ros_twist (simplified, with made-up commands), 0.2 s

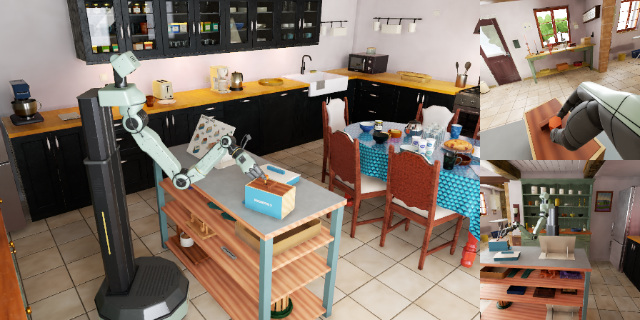R 752 -126 185, 69 7 -72, 10 -100 0, 11, tips 19 36 148, 20 78 150, 8 54 76, -13 52 68. Base. Camera 618 -1878 1007, 1 92 -39, 100 -1 -1

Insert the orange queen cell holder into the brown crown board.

twist: {linear: {x: 0.001, y: 0.001, z: -0.002}, angular: {x: 0.00, y: 0.00, z: 0.00}}
gripper: {position: 0.000}
thumb: {thumb_x: 0.000, thumb_y: 0.000, thumb_z: 0.000}
index: {index_x: 0.000, index_y: 0.000, index_z: 0.000}
middle: {middle_x: 0.000, middle_y: 0.000, middle_z: 0.000}
ring: {ring_x: 0.000, ring_y: 0.000, ring_z: 0.000}
cmd_vel: {linear: {x: 0.000, y: 0.000}, angular: {z: 0.00}}
